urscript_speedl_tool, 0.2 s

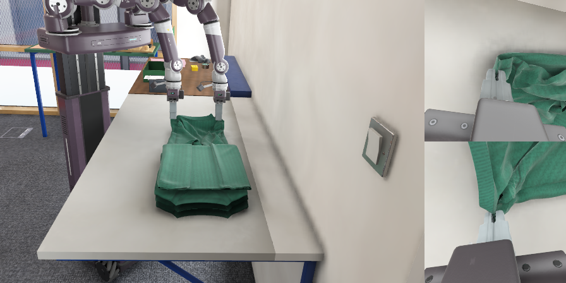R -147 561 1493, 1 99 -14, 4 -14 -99, 4. L 54 562 1502, 1 99 -16, 4 -16 -99, 3. Base. Camera 632, 2 41 91, 100 -5 0

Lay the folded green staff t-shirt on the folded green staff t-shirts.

speedl(in_tool([0.007, 0.099, -0.119, -0.06, 0.02, 0.00]), a=5) # right
rq_move(243) # right
speedl(in_tool([0.006, 0.101, -0.123, -0.08, 0.01, 0.00]), a=5) # left
rq_move(247) # left
set_base([0.000, 0.000, 0.00])
